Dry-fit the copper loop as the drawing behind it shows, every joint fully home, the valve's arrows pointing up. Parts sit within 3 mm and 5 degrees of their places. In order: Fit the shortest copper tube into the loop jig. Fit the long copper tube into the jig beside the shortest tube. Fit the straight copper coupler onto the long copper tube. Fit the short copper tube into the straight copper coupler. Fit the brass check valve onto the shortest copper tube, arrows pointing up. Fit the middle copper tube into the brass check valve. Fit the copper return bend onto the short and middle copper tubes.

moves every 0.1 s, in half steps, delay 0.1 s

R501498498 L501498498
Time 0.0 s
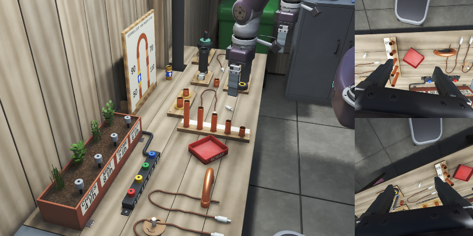C534 R596608533499600500451500413094e629494509 L547618470500600499451500413094e576504441

B501498504
B504494513
B509488526
B513483540
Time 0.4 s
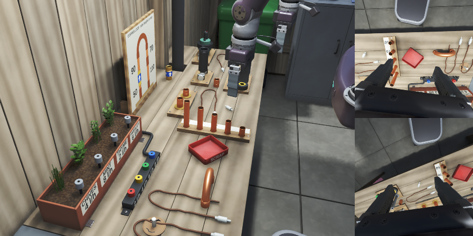C534 R592608533499600501454500411094e626494511 L546618468500600500454500411094e576504442

B517478552
B521473562
B524470570
B526468576
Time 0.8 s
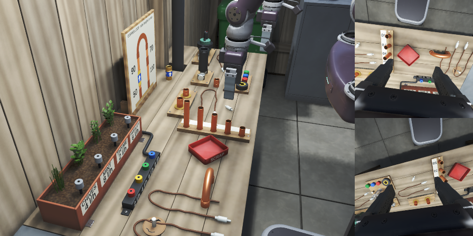C534 R575608536499600500470500405094e612494520 L540618465500600500470500405094e574504443

B527467578
B528466580
B527467577
B525469572
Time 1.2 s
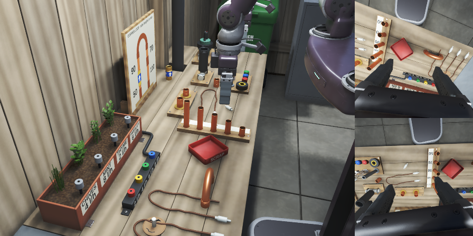C534 R551608535499600500492500400094e592494527 L534618458501600500492500400094e572504444

B523472567
B519476557
B515480547
B511485535
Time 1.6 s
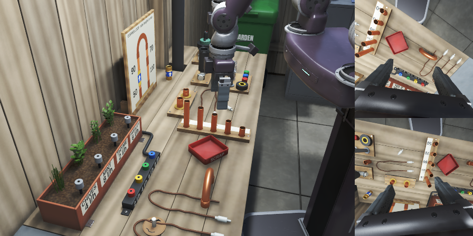C534 R535608531500600500507500400094e579494530 L530618452501600500508500400094e570504444

L505498498 B507491521
R505498498
hold
hold
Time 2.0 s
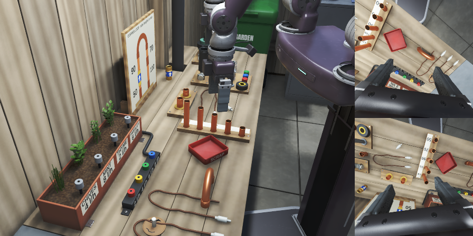C534 R531608529499600500513500401094e572494530 L529618450501600500513500401094e570504444

hold
hold
hold
hold
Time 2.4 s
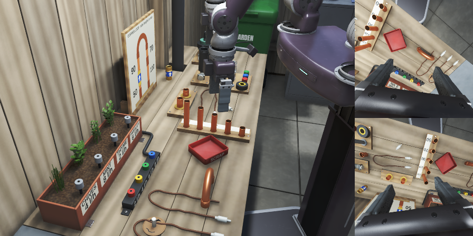C534 R531608529499600500513500401094e572494530 L529618450501600500513500401094e570504444

hold
hold
R507508494500502500500 L510498487
R514522488500504500491 L516498472
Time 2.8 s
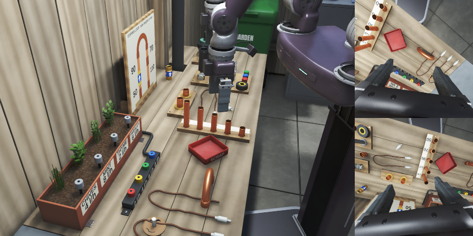C534 R531608529499600500512500401094e572494530 L530618450501600500513500401094e570504444

R524544475500508500500 L527498446
R533562464500514500490 L539500423
R540576456500516500500 L549500404
R546584452500518500491 L555500395
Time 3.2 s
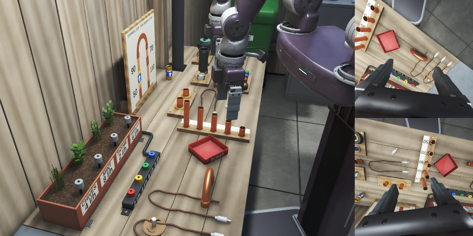C534 R537621523500600500504500400076e564500526 L537618435500600500513500401094e574501436

R549588451500518500500 L557498392
R546588452499518502491e457568447 L555498391e514494467
R546588452499518502500 L554498393
R546590452499520502491 L556500393
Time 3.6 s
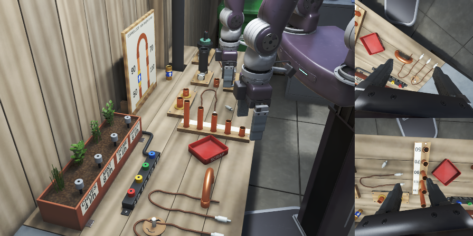C534 R546640512500600500491500400058e555513515 L548618413500600501513501401094e579499424

R545590454500520500500 L556498393497500501500
R545588454499518502493 L556498393
R543582455499516502500 L553498401
R538574462499516502500 L548498412
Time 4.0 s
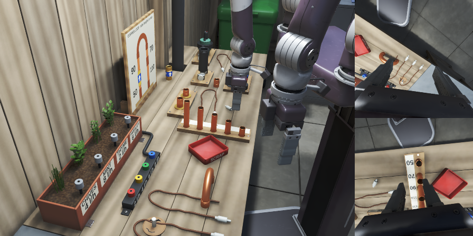C534 R555657504500600501479501402042e551527504 L558618395499600501513501401094e584499415

R527554472498512499500 L537498433
R518534484498506499500 L524498458
R509516493497502501500 L511498483
R504504502497502501497
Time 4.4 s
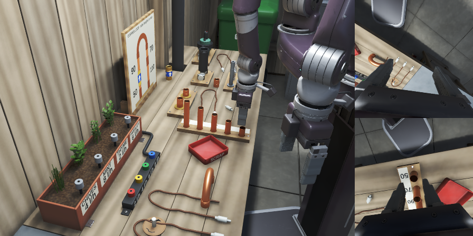C534 R560667498500600501472501404042e552541493 L564618382500600501513501401094e588500407

hold
R500498500500500500500 L502498501
Re614498581
Re611498582
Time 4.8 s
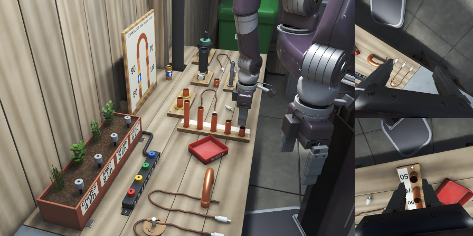C534 R560667498500600500472500404039e552541493 L564618382500600500513500401094e588500407

Re610498584
Re610498584
Re610498584
Re610498584
Re611498582
Re611498582
Re611498582
Re611498582
Re611498582
Re611498582
Re611498582
R503498503 L503496503
R503496503 L504496506
Re612494584
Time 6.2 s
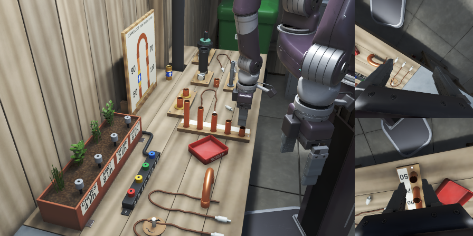C534 R560667498500600500472500404039e552541493 L564618382500600500513500401094e588500407

Re613496582
Re611498582
Re611498582
Re611498582
Re611498582
Re611498582
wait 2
R503510503
R506524502
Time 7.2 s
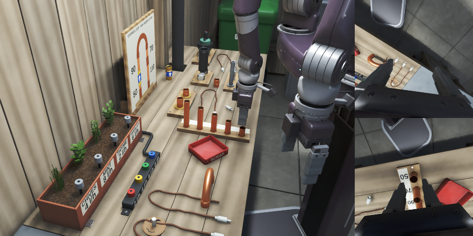C534 R560667498500600500472500404039e552541493 L564618382500600500513500401094e588500408

R506542500
R504554500
R504548502
R501534503
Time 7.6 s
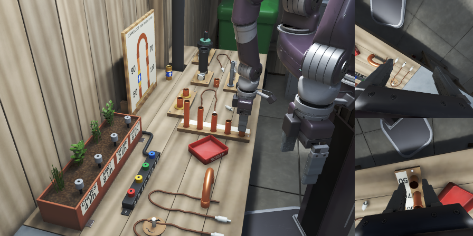C534 R560676498500600501472501404039e551551491 L564618382500600500513500401094e589500408

R501518503
R502508501
hold
hold
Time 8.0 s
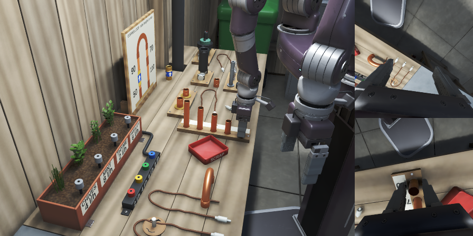C534 R561680498500600500472500404039e550554490 L564618382500600500513500401094e589500408

R501498503500500500461
hold
hold
hold
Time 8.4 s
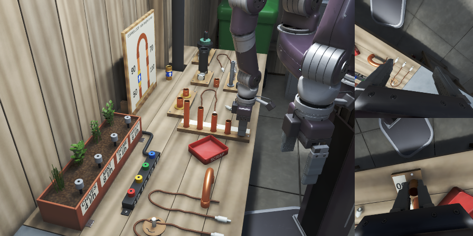C534 R560680498500600500472500404020e550554490 L564618382500600500513500401094e588500408

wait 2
R501486503
R501470503
R498448506
R493432510
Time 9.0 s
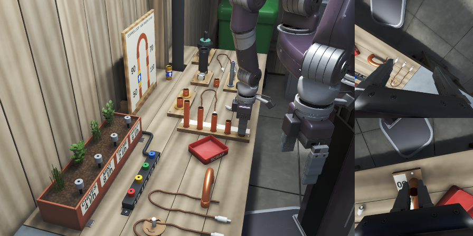C534 R560676498500600500472500404020e551548491 L564618382500600500513500401094e588500408

R481416520
R466414534
R448434550
R434458563
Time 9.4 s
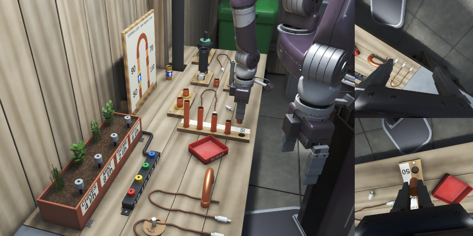C534 R555659503500600500472500404020e550531503 L564618382500600500513500401094e588500408

R422476571500500500500
R417484573
R417488573
R417488573
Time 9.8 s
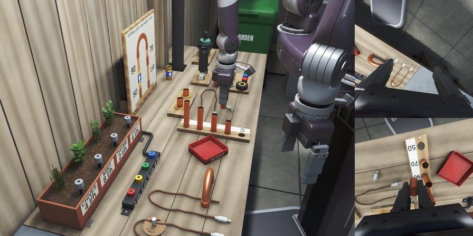C534 R538655518500600500472500404020e544527521 L564618382500600500513500401094e588500408

R419488574
R415486577
R413486578 L502498501
R416488575
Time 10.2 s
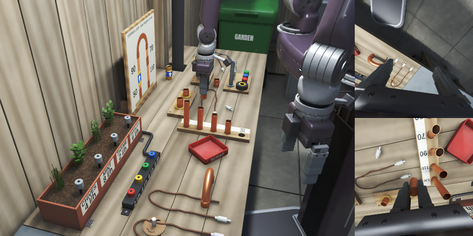C534 R521652533500600500472500404020e540528534 L564618382500600500513500401094e589500408

R422494571
R432502563
R453510545
R471514527
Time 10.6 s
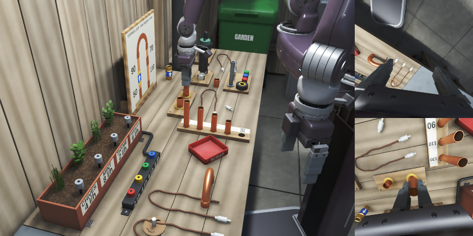C534 R506652546500600500472500404020e537533542 L564618382500600500513500401094e589499408

R486510512
hold
hold
hold
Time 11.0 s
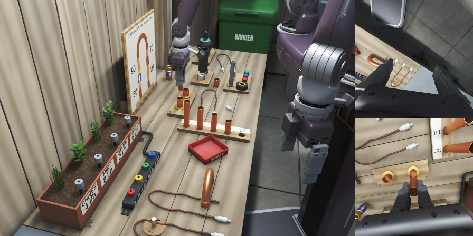C534 R503654548500600500472500404020e536535543 L564618382500600500513500401094e589499408

hold
hold
R502500501
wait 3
R502510501
R501522503
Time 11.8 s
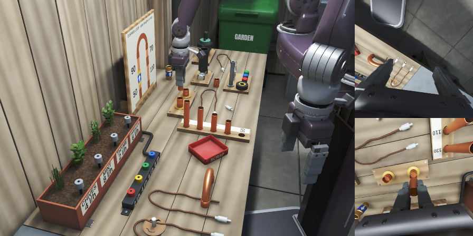C534 R503654548500600500472500404020e536535543 L564618382500600500513500401094e589499408

R500536504
R498540506 L502498501
R498538504
R501530503
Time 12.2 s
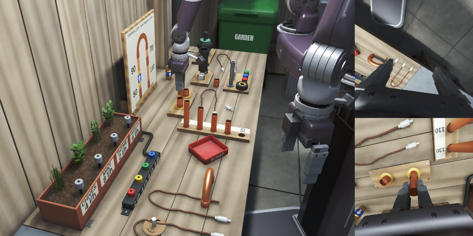C534 R503662549500600500472500404020e533542544 L564618382500600500513500401094e589499408

R504526500
R503522499
R500522500
R502518501
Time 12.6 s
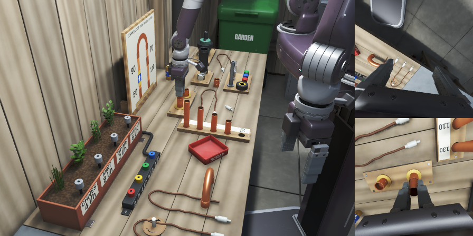C534 R503667549500600501472500404020e532547544 L564617382500600500513500401094e589499408

R502510501
hold
hold
hold
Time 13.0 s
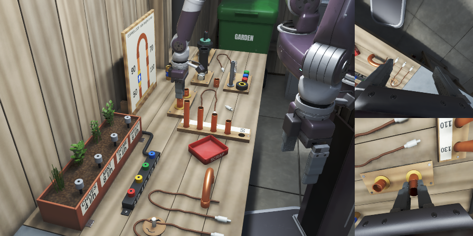C534 R503669549500600500472500404020e532548544 L564618382500600500513500401094e588500408

R502506501500500500520
hold
R502504501
hold
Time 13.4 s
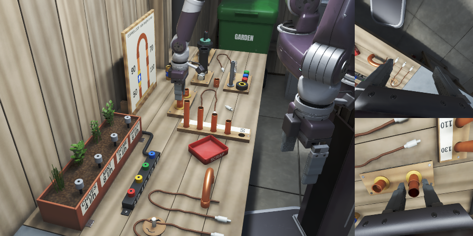C534 R503670549500600500472500404040e532549544 L564618382500600500513500401094e589500408

hold
hold
hold
hold
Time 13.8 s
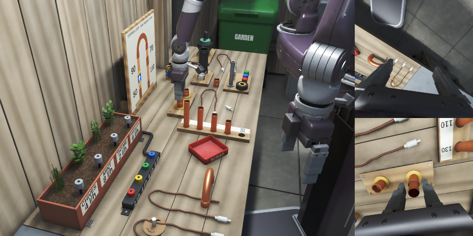C534 R503670549500600500472500404040e532549544 L564617382500600500513500401094e589499408

R502486501
R502472501
R502452501
R503438497
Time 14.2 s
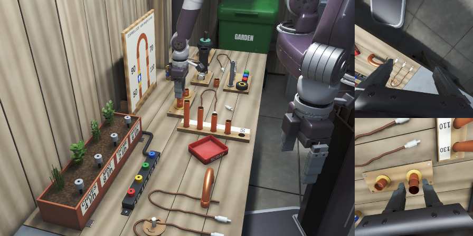C534 R503666549500600500472500404040e533546544 L564618382500600500513500401094e589499408

R509442484
R518454467
R529464441
R540468421
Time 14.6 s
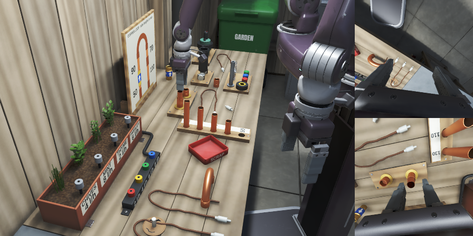C534 R506654542500600501472500404040e537534539 L564617383500600500513500401094e589499408

R545470410
R546472411
R540482426
R531490442
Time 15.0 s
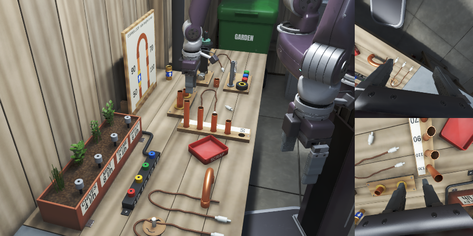C534 R515649525499600501472501404040e541527526 L564618382500600500513500401094e589499408

R522498459
R518502468
R519508460
R526512450
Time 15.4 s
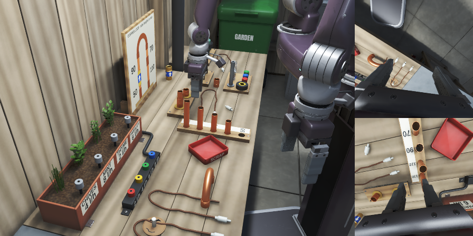C534 R519650516500600500472500404040e542526520 L564618382500600500513500401094e589499408

R525514456
R519514471
R508508486
R503502497
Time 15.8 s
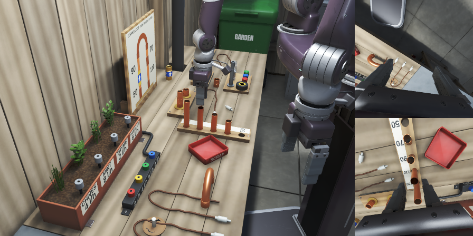C534 R522652509500600500472500404040e543528515 L564618382500600500513500401094e589499408

hold
hold
R499510502
R497522503
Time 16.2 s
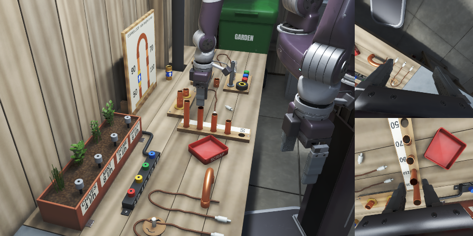C534 R522653509500600500472500404040e542529515 L564618382500600500513500401094e589499408

R496542505
R498554506
R500548504
R502532501
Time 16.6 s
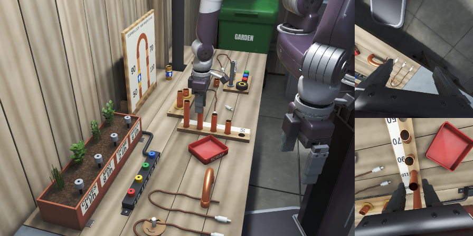C534 R521663510500600500472500404040e538538514 L564618382500600500513500401094e589499408

R502516501
R502508501
hold
hold
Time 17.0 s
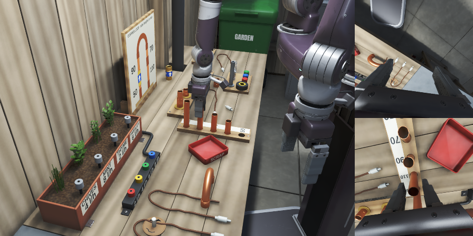C534 R521666510500600500472500404040e538540514 L564618382500600500513500401094e589499408

R502498501500500500460
hold
hold
hold
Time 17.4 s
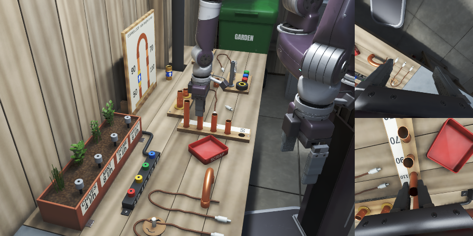C534 R521666510500600500472500404021e538540514 L564618382500600500513500401094e589499408

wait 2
R501486503
R501472503
R502458505
R502452512
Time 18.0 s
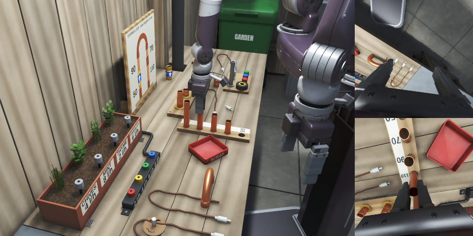C534 R521661510500600500472500404021e539536515 L564618382500600500513500401094e589499408

R497458533
R492466560
R486470583
R484470600
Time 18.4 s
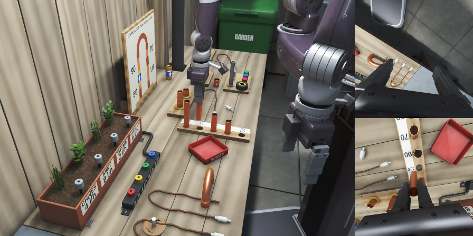C534 R519653521500600500472500404021e541529524 L564618382500600500513500401094e589499408

R483470606
R483470608
R484470610
R482470610
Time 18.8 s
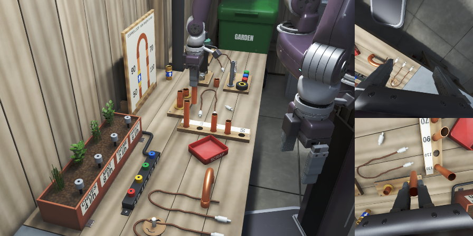C534 R515647543500600500472500404021e542525539 L564618382500600500513500401094e589499408

R483470608
R483470608
R485480598
R485490587
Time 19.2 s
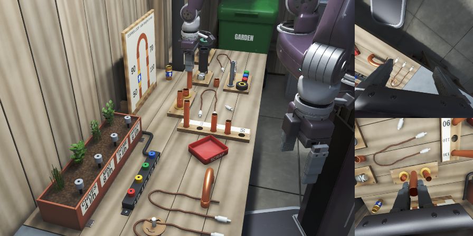C534 R512642564500600500472500404021e545524553 L564617383500600500513500401094e589499408

R491504561
R495510537
R497508516
hold
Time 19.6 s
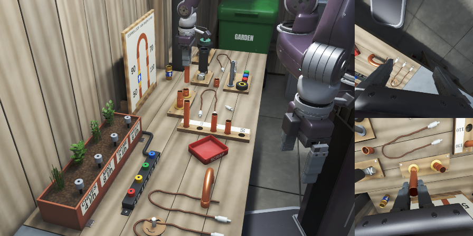C534 R510643573500600500472500404021e545527558 L564617383500600500513500401094e589499408

hold
R503498499
R503500499
R500508500
R500518500
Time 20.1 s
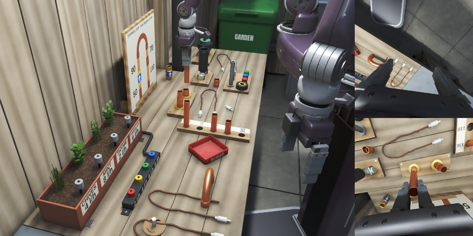C534 R510644573500600501472501404021e544528558 L564617383500600500513500401094e589499408

R500530500
R501538498
R501534498
R502526501499500502500
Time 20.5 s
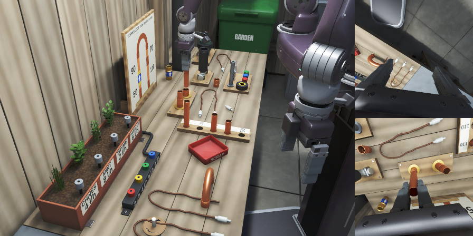C534 R510651573500600501472501404021e542533559 L564617383500600500513500401094e589499408

R502522501
R502520501
R503518499
R503516499
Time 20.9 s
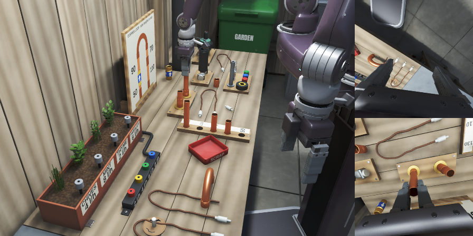C534 R510656573500600500472500404021e540537560 L564617383500600500513500401094e589499408

hold
R503504499
hold
hold
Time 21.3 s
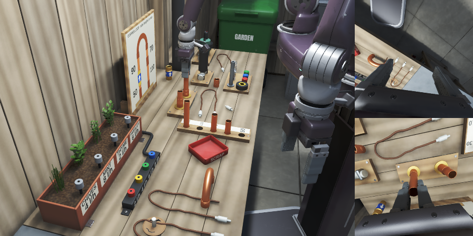C534 R510657573500600500472500404021e540538560 L564618382500600500513500401094e589500408

R503504499500500500519
hold
hold
hold
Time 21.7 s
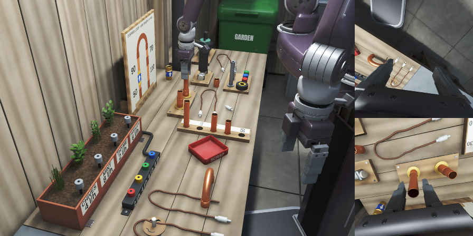C534 R509658573500600500472500404040e540538560 L564618383500600500513500401094e589500408

R502496501
hold
hold
hold
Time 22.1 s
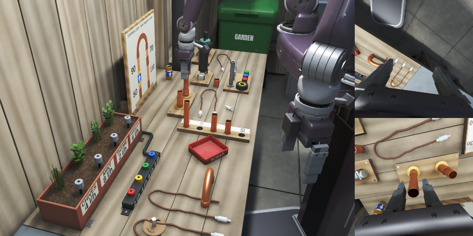C534 R510657573500600500472500404040e540538560 L564617383500600500513500401094e589499408

R503488499
R503474499
R503452499500504500500
R504440502500506500500
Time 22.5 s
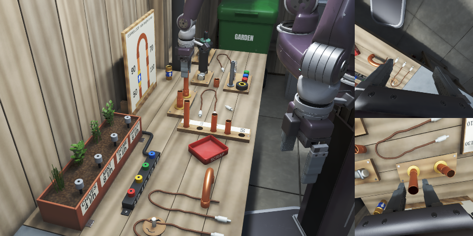C534 R510654573500600500472500404040e541536559 L564617383500600500513500401094e589499408

R509446508500508500500
R522464516498512499503
R541484532498516499500
R560502549500520500500
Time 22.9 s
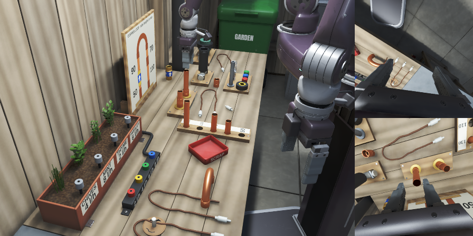C534 R514645577500600500463500407043e546527561 L564618382500600500513500401094e589499408

R571522558500522500500
R576538561500524500503
R575550560501526498500
R572558556501526498500
